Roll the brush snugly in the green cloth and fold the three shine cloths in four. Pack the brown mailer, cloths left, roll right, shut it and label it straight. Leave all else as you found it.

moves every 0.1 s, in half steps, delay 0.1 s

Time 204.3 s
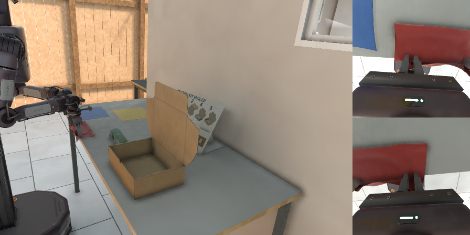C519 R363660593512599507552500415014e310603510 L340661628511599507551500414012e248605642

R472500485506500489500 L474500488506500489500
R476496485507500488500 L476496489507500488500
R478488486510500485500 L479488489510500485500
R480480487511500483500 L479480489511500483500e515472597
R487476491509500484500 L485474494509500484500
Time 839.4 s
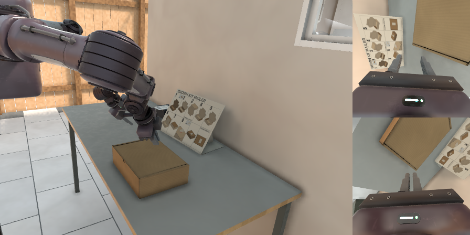C519 R489600462528587542514454587008e475513364 L458608539561568540443573462047e372512561

R496488507490528515500 L502496539507500488497e479504508
R496490507490526515500 L502494539507500488500e483504504
R496490507489526514500 L503494537507500488500e482504505
R496490507489526514500 L503496537507500488500e483510504
R495490508490524515500 L502496539507500488496e489512502
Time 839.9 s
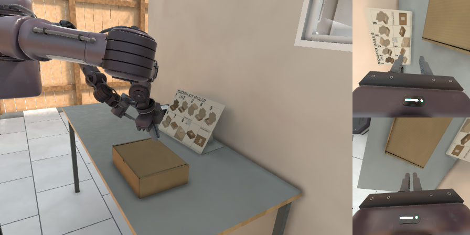C519 R488597465524594526542466584008e480511377 L459607550567559545451581468043e367513563

R493490507491524514500 L501494536507500488500e485514502
R494490506491522514500 L502494534506500490500e485520502
R494492506491522514500 L500494533506500490500e490518501
R496492507493522512500 L501494532506500490495e488518500
R496492507493520512500e505480541 L501496532506500490500e484522499
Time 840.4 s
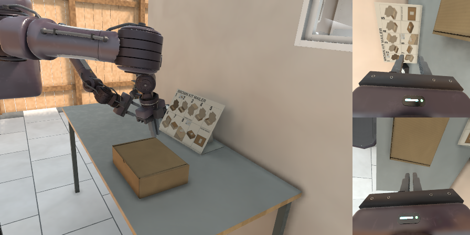C519 R487595467515598514563479575008e482510387 L460606561573549549459587473035e362517564

R494492506493518512500e504470543 L501496532505500492500e488524500
R494490506493518512500e503472540 L500496531505500492500e487522499
R495492504492518509500e500474538 L501496529505500492497e488524497
R495492504494518510500e498474537 L500498526505500492500e490524496
R494494506494518510500e498476534 L501496524505500492500e495516497
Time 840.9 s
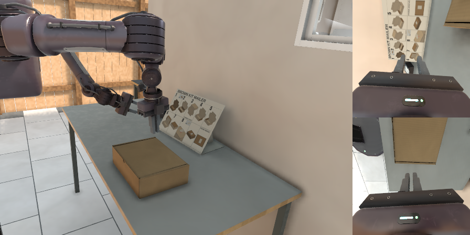C519 R486593469507600505577492563008e482502396 L461605570576540551467592477031e358523564

R495494504495516508500e498478534 L501494524504500493500e501514498
R496494502495514508500e495480530 L501496522504500493500e499512497
R497494501497508505500 L499498513e504510498
L499496502e506504499
Le503502499
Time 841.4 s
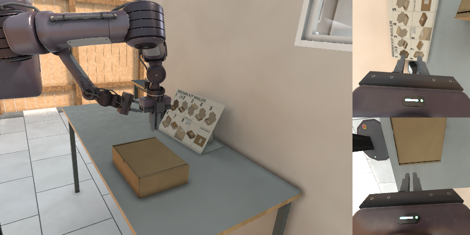C519 R486592471500600500584500553008e482497401 L461605576578534552472594480031e357525563

hold
hold
hold
R499500497
R502502494 L500500496
hold
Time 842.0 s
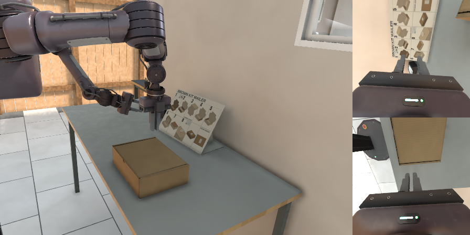C519 R486592471500600500584500554008e482498401 L461605575578535552471594480031e357525563

hold
hold
hold
B501503500
B505509500
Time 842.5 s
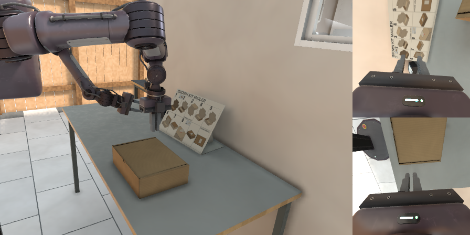C519 R486592470500600500584500554008e482498401 L461605575578535552471594481031e357525564

B510518500
B515526500
B519534500
B522541500
B525546500
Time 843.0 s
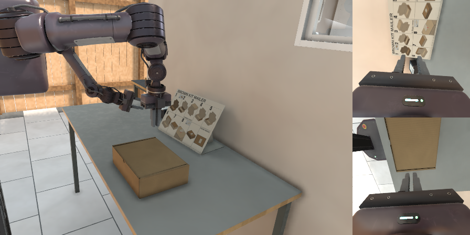C519 R485593488500600500584500554008e481498419 L461605593578535552471594481031e356525581

B528551500
B530554501
B532557500
B533558500
B533559500
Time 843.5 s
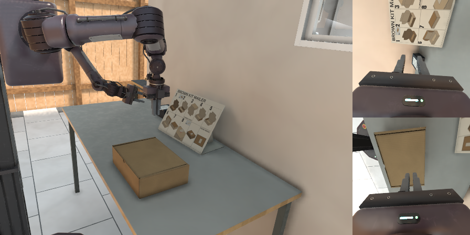C519 R483592523500600500584500554008e479498453 L458605628578535552471594480031e354525616

B532558501
B530556500
B529552500
B527548500
B523542500
